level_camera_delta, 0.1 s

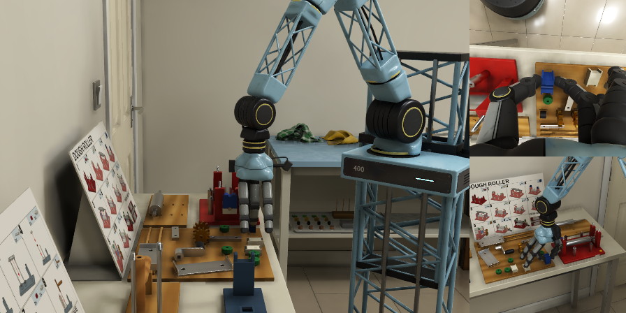R 56 490 1519, 0 100 0, 6 0 -100, 20, tips 0 -23 175, 30 114 165, 0 20 177, -30 114 166. Base. Camera 1404, 0 21 98, 100 -2 0

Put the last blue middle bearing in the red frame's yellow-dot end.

R500500500500500500485t500510496i500492505m500484494r500492505 B500500500
